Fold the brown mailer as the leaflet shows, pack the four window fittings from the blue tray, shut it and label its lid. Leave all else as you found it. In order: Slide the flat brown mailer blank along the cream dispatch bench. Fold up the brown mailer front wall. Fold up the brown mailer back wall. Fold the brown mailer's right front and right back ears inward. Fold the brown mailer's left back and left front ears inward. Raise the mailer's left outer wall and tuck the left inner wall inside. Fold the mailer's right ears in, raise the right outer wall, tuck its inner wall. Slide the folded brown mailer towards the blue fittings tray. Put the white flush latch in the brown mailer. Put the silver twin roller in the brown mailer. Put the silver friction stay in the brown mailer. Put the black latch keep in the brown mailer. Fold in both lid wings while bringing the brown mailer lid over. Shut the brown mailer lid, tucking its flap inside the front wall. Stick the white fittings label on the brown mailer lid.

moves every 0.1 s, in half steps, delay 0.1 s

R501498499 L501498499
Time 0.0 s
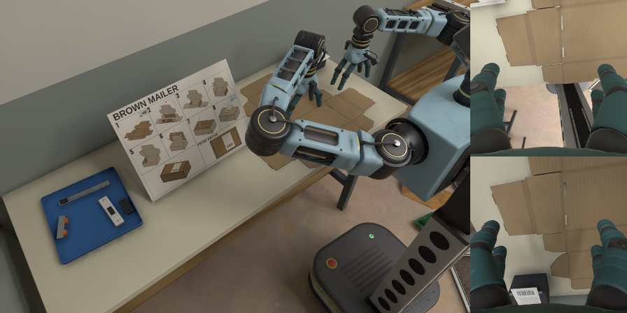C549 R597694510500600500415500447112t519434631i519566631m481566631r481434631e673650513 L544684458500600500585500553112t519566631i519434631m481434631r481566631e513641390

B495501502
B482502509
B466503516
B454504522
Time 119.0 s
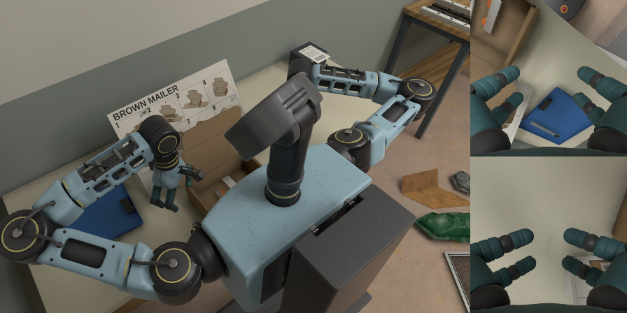C549 R538703452500600500420500439029t519478609i519523609m481523609r481477609e611654430 L450686378501600500472501404063t519540623i519460623m481460623r481540623e398647321

L396506506499460501500
L392516518500460503500
L383524529500460503500
L375532539500458503500
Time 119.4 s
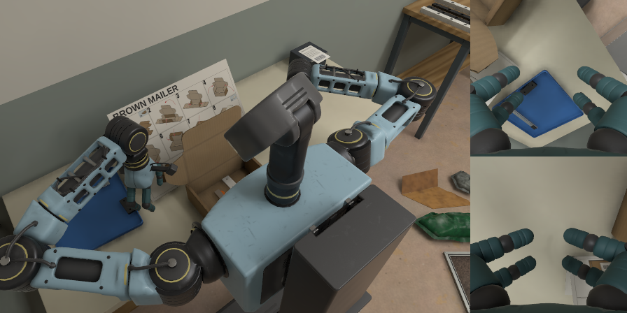C549 R538703451500600500420500439029t519478609i519523609m481523609r481477609e611654430 L433687380501600500495500400063t519540623i519460623m481460623r481540623e398649313

L374538546499458501500e499514499
L376544551501462501500e500510511
L380550556501464501500
L383554559501466504500
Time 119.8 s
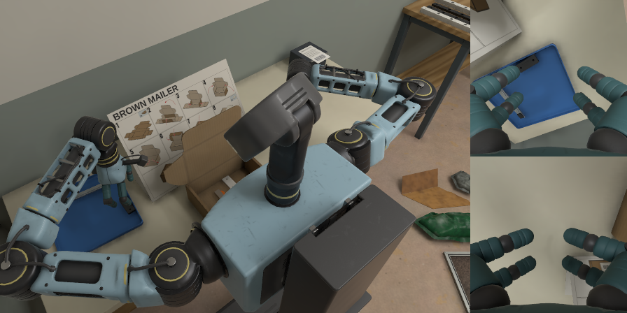C549 R538703451500600500421500439029t519478609i519523609m481523609r481477609e611654430 L413693388501600499517499402063t519540623i519460623m481460623r481540623e398651315

L384558560501468504500
L387562560501472504500
L391566562501474501500
L393570563501474501500
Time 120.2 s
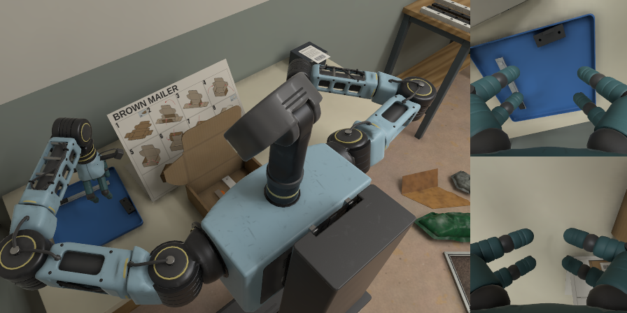C549 R538703451500600500420500439029t519478609i519523609m481523609r481477609e611653430 L394702398501600499534499406063t519540623i519460623m481460623r481540623e398655324

L397568562503476503500
L409562554501478504500
L426550544501482504500
L452534528
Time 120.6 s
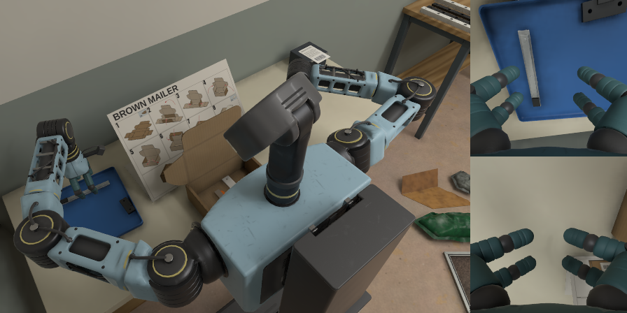C549 R538703452500600500420500439029t519478609i519523609m481523609r481477609e611653430 L377714409502600499547499412063t519540623i519460623m481460623r481540623e402658337

hold
hold
hold
hold
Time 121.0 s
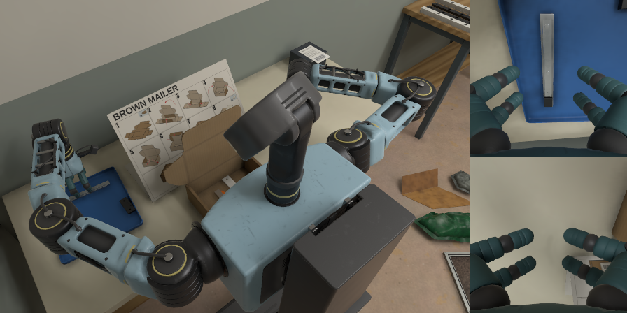C549 R538703451500600500421500439029t519478609i519523609m481523609r481477609e612653430 L373716411501600500549499413063t519540623i519460623m481460623r481540623e403659340

hold
L500520500t500494493i500507493m500507493r500493493e504504504
L500540500500498500500e505510509
L500556500500496500500t500494493m500507493r500494493
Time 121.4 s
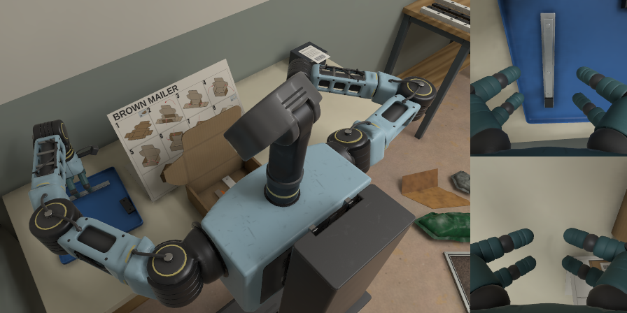C549 R538703451500600500420500439029t519478609i519523609m481523609r481477609e612653430 L373719411500600500550500413054t519535619i519465619m481465619r481535619e404660341

L501562499t500494494i500506494m500506494r500494494
L501554499t500494495i500506495m500506495r500494495
L500544497i500505495m500505495r500495495
L500528497t500497497i500504496m500504496r500496496
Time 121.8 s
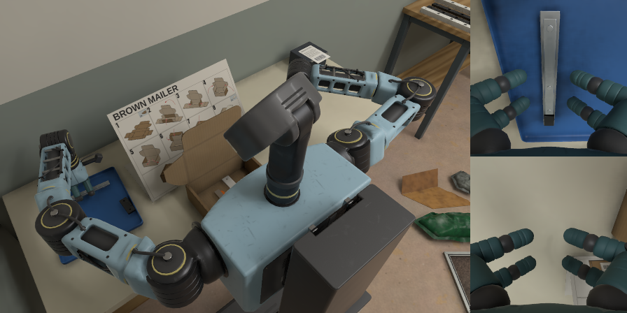C549 R538703452500600500420500439029t519478609i519523609m481523609r481477609e612654430 L373728411500600500551499414040t519528612i519471613m481471613r481529613e404663342

L500518497t500497497
Li500503498m500503498r500497498
Lt500497498i500503498m500503498r500497498
Lt500496499i500503498m500504498r500497498
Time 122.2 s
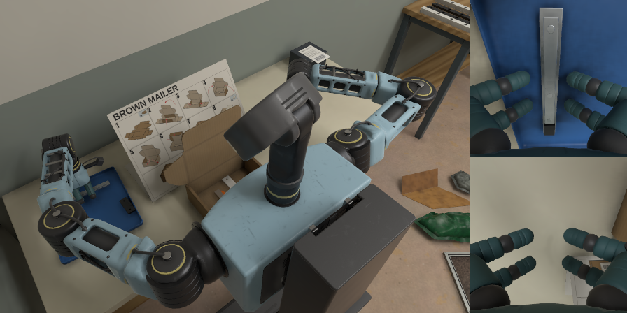C549 R538703451500600500420500439029t519478609i519523609m481523609r481477609e612654430 L373730411500600500551500414034t519525609i519475610m481475610r481525610e405664342

Lt500495500i500504499m500504499r500496499
Lt500495500i500505500m500505500r500495500
Lt500495500i500505500m500505500r500495500
Lt500495500i500505500m500505500r500495500
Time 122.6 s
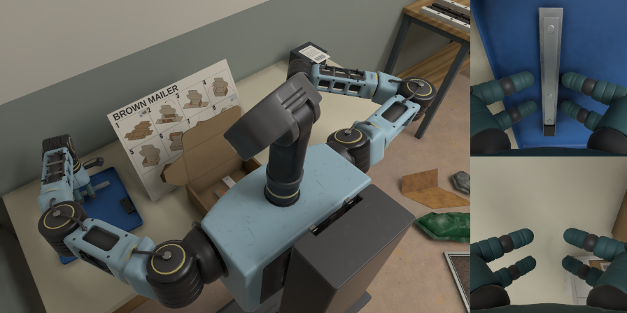C549 R538703451500600500420500439029t519478609i519523609m481523609r481477609e611654430 L373730411500600500551500414024t519519609i519479609m481480609r481521609e405665342

Lt500495500i500505500m500505500r500495500
Lt500495500i500505500m500505500r500495500
Lt500495500i500505500m500505500r500495500
Lt500495500i500505500m500505500r500495500
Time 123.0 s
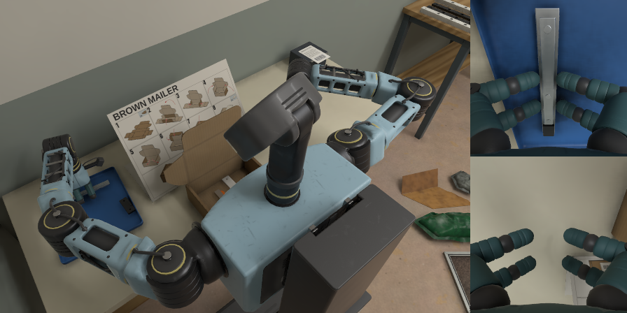C549 R538703451500600500420500439029t519478609i519523609m481523609r481477609e612654430 L373730411500600500551500414013t519514609i519484609m481485609r481515609e405665342

Lt500499500i500501500m500501500r500499500
Lt500498498i500505497m500504497r500496497
Lt500498497
hold
Lt500498499
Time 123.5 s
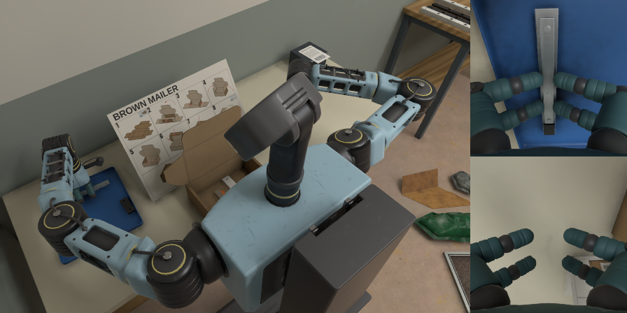C549 R538703451500600500420500439029t519478609i519523609m481523609r481477609e611654430 L373730411500600500551500414008t519512608i519487608m481488607r481512608e405664342

L501498499m500503499r500497499
L501494499t500497499i500504498m500504498r500496498
L501482499
L500468497t500496498i500505497m500505497r500495497
L502452496i500506496m500506496
L502440496t500496497i500507496m500507496r500494496
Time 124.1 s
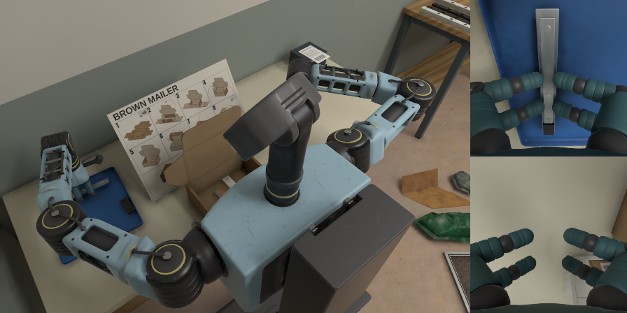C549 R538703452500600500420500439029t519478609i519523609m481523609r481477609e612654430 L373726411500600500551500414008t519511608i519487608m481488608r481512608e404663341

L500444497i500507495m500507495
L501462499t500495496i500508495m500508495r500493495
hold
Lt500494496i500509494m500509494r500492494
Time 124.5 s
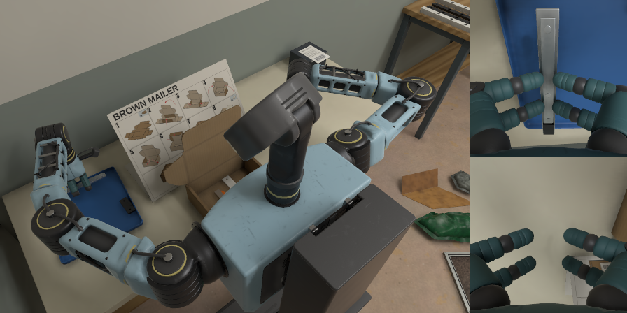C549 R538703451500600500420500439029t519478609i519523609m481523609r481477609e612654430 L373719411500600500551500414008t519511608i519487608m481488608r481512608e404660341

hold
Lt500493495i500510492m500510492r500490493
L504496496
L522480488501500501500
L541460479503500503500
L566434469507498505500e473470432
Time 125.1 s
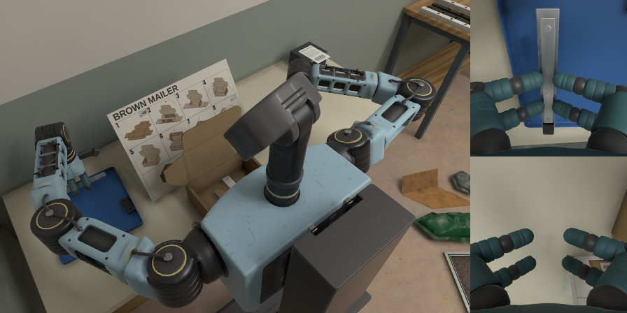C549 R538703452500600500420500439029t519478609i519523609m481523609r481477609e612654430 L375718411500600500551500414008t519511608i519487608m481488608r481512608e402659338

L585416460507498505500
L600406455508498503500
L607404453508498503500
L611408455508498503500
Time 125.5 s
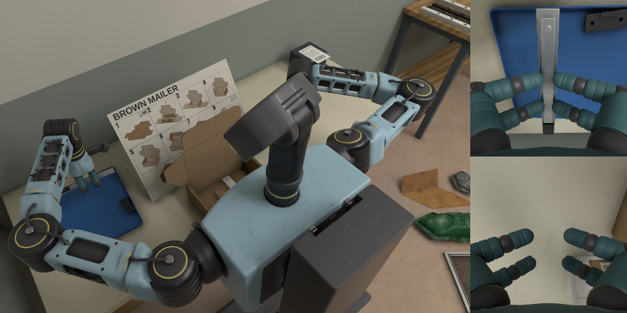C549 R538703451500600500420500439029t519478609i519523609m481523609r481477609e611654430 L388705405497600505552506415008t519511608i519487608m481488608r481512608e399654325

L615414457507498505500
L619420458508498506500
L621424460508498506500
L628430461510498505500e502468490
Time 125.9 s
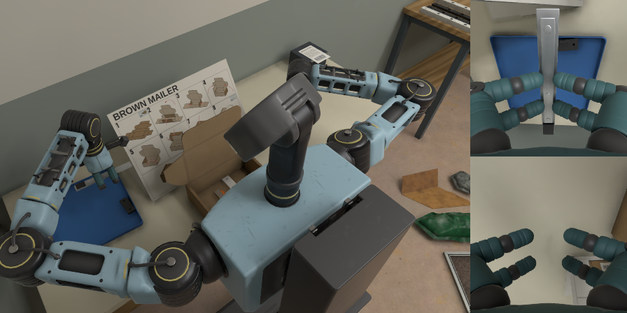C549 R538703451500600500420500439029t519478609i519523609m481523609r481477609e611654430 L407691399493599510552512416008t519511608i519487608m481488608r481512608e398650319

L630436464510498505500
L634444466511498506500
L639454468512498508500
L641464471512496508500
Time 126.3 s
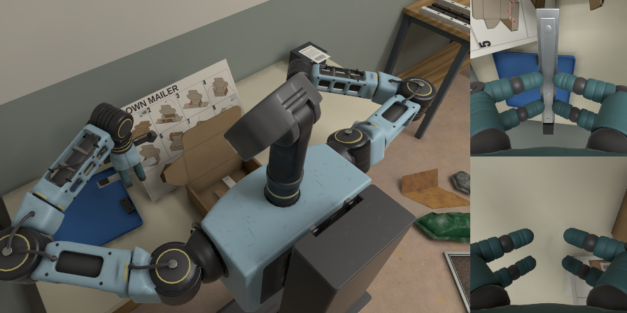C549 R538703451500600500420500439029t519478609i519523609m481523609r481477609e611654430 L428681393488598516553520417008t519511608i519487608m481488608r481512608e399645320

L644474476515496508500
L639488483515498508500
L634500489515498508500e536458589
L625514497514498509500
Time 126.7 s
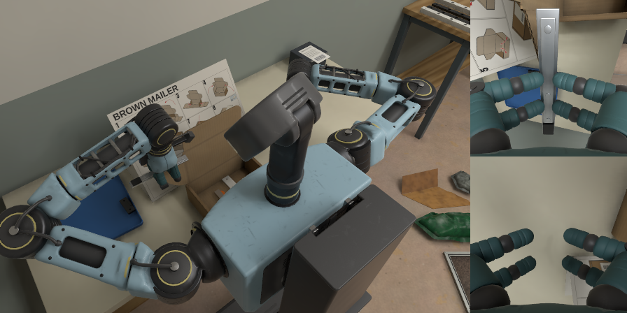C549 R538703451500600500420500439029t519478609i519523609m481523609r481477609e611654430 L451677390482595524553530421008t519511608i519487608m481488608r481512608e402638332

L619528505514496509500
L608540514517496509500
L597550525517498509500
L583558537517498509500
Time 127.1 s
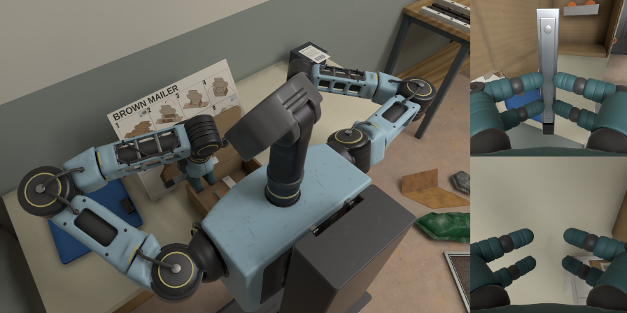C549 R538703452500600500420500439029t519478609i519523609m481523609r481477609e611654430 L469681392476592531552539425008t519511608i519487608m481488608r481512608e413633350

L572566548515498508500
L561576563515498508500
L552584577518498508500
L540592585518498508500
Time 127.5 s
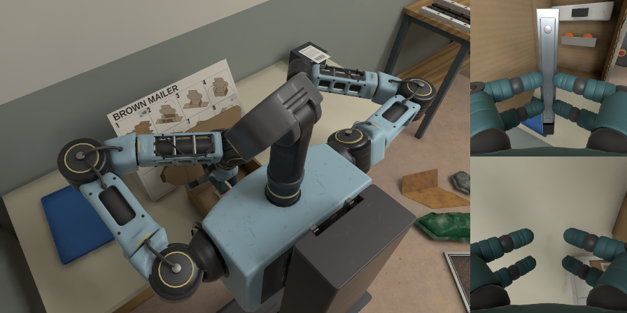C549 R538703452500600500421500439029t519478609i519523609m481523609r481477609e611654430 L481693401470588538551548429008t519511608i519487608m481488608r481512608e425635364

L531598581515498508500e561538555
L518604555e545540540
L507606526e531544528
L500600506e516544518
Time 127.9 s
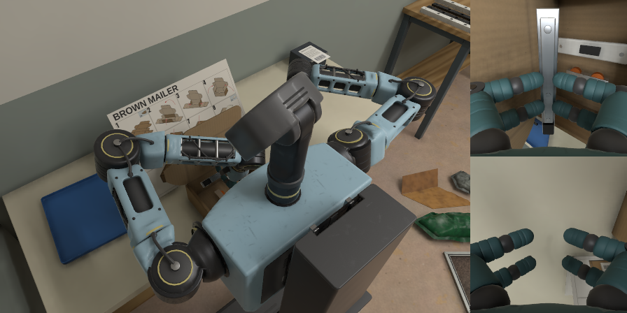C549 R538703452500600500421500439029t519478609i519523609m481523609r481477609e611654430 L485709413466583543550555433008t519511608i519487608m481488608r481512608e433642372

L497588497
L499568496
L500550497
L500530497
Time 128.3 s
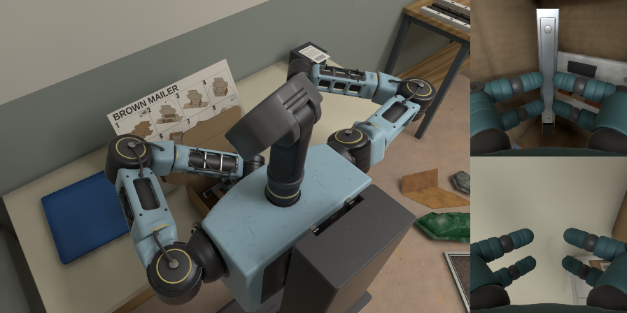C549 R538703452500600500421500439029t519478609i519523609m481523609r481477609e611654430 L485723414466583544550556434008t519511608i519487608m481488608r481512608e435648374

hold
hold
Lm500511491
hold
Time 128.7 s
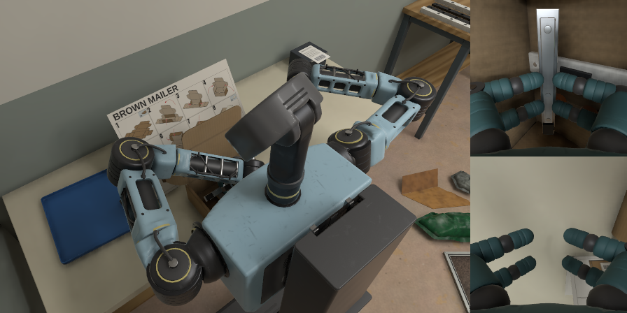C549 R538703452500600500420500439029t519478609i519523609m481523609r481477609e611654430 L485725414467583544550555433008t519511608i519487608m481488608r481512608e435649374

hold
L500500497501500501500t500497498i500505497m500506496r500495497
L500498497t500499500i500499500m500499500r500499500
Lt500502500i500498500m500498500r500502500
L500494497t500505500i500495500m500495500r500505500
L500472497t500513500i500490500m500489500r500511500
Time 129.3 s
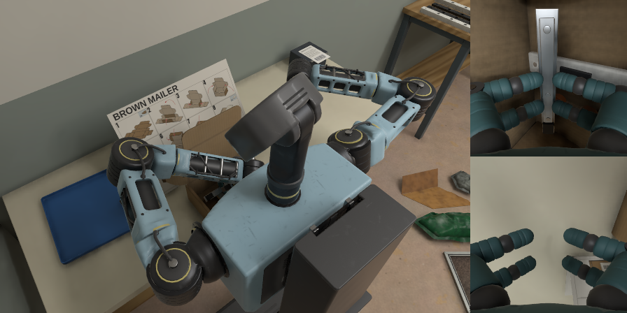C549 R538703452500600500421500439029t519478609i519523609m481523609r481477609e611654430 L485725414467583544550556434009t519512608i519486608m481487608r481512608e435649374

L499442499t500522507i500482507m500482507r500519507
L499412496t500516507i500485507e488456487
L498394491499504501500r500511506e478444479
L491390470493516501500r500505503e466440466
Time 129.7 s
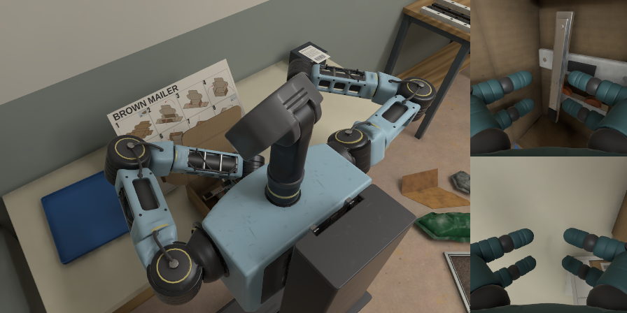C549 R538703452500600500420500439029t519478609i519523609m481523609r481477609e611654430 L485716413467583545550556434043t519531614i519471614m481471614r481529614e433643372

L484394447487530501500t500501501m500498501
L473398432483540502500
L463396428481546503500
L450394431479546503500
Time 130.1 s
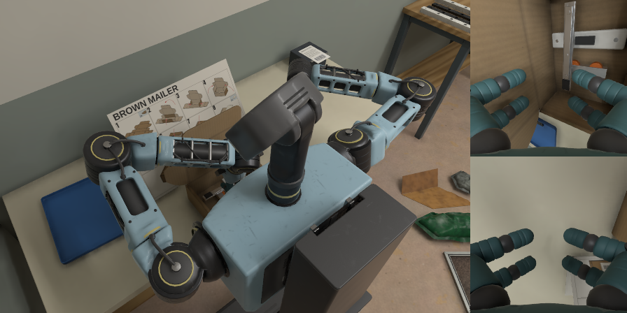C549 R538703452500600500420500439029t519478609i519523609m481523609r481477609e611654430 L483698406474586544538551423047t519532616i519469615m481468615r481532615e423635362

L442392437479548503500
L430398445479548503500
L421406450479548503500
L411424457479546503500
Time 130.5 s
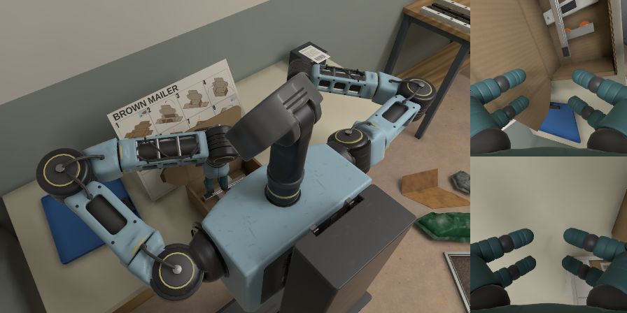C549 R538703452500600500420500439029t519478609i519523609m481523609r481477609e611654430 L473681396484590540514542410047t519532616i519468615m481468615r481532616e409632344

L405442462479546503500
L399464470479546503500
L396484476479546503500e466536407
L395508483480544505500
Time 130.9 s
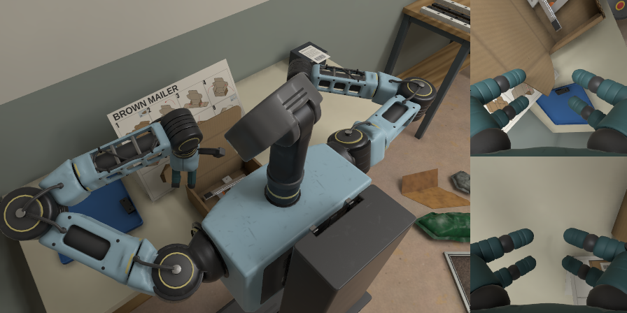C549 R538703452500600500420500439029t519478609i519523609m481523609r481477609e611654430 L458672390492594532489531406047t519532616i519468615m481468615r481532616e401637327

L394530489481542503500
L393556493481542503500
L388576497481542503500
L388592502480542505500
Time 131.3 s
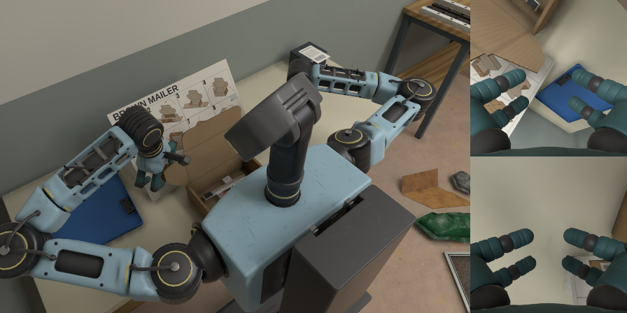C549 R538703451500600500420500439029t519478609i519523609m481523609r481477609e611654430 L441677389497597524465521409047t519532616i519468615m481468615r481532616e398645315

L391604505480542505500
L396610508481542503500
L399614511481540503500
L402614517481540503500e498532513
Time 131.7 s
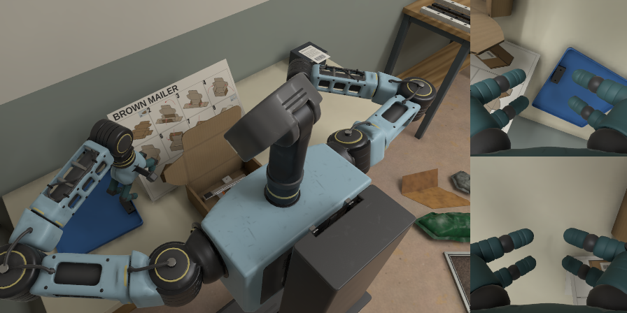C549 R538703451500600500420500439029t519478609i519523609m481523609r481477609e611654430 L423694390501599513444511418047t519532616i519468615m481468615r481532616e397653312

L406612522483542505500e500530527
L417600522484538504500e501524537
L430582518487532504500
L456552511493522504500
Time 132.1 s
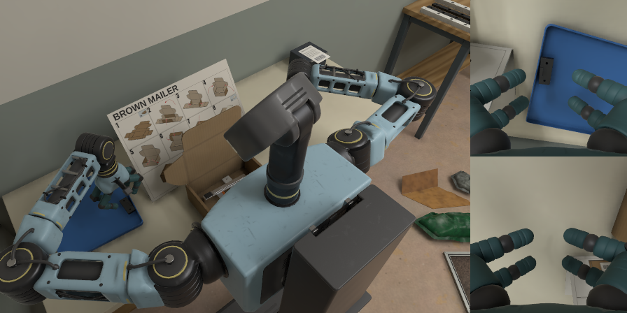C549 R538703452500600500420500439029t519478609i519523609m481523609r481477609e611654430 L409711393502600503427503432047t519532616i519468615m481468615r481532616e398657316

L477528505496512504500
hold
hold
hold
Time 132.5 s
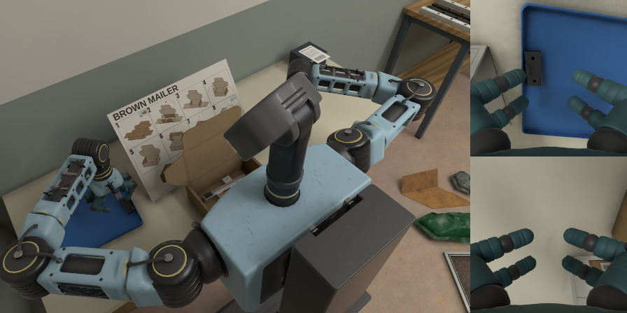C549 R538703451500600500421500439029t519478609i519523609m481523609r481477609e611653430 L404716394500600500422500437047t519532616i519468615m481468615r481532616e398658318

hold
L501514499
L501530499
L501546499500502500500
